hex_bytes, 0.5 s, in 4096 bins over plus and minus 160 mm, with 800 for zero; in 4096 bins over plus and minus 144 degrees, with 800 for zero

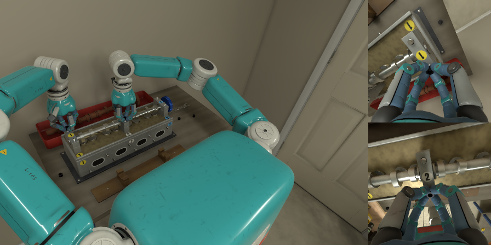R -155 562 672, 0 100 1, 97 0 -25, 8, tips 0 -9 123, 11 0 122, 0 12 123, -11 0 122. L -332 563 593, 0 100 0, -59 0 -81, 9, tips 0 12 122, 11 0 123, 0 -10 123, -11 0 123. Base. Camera 732, 8 64 76, 99 -12 0

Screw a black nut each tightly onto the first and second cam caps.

7FB80181380080099BFFF8008008008008008008008008008008008008037FE80E800800800FFF800800800800800800800800800800800800800800800
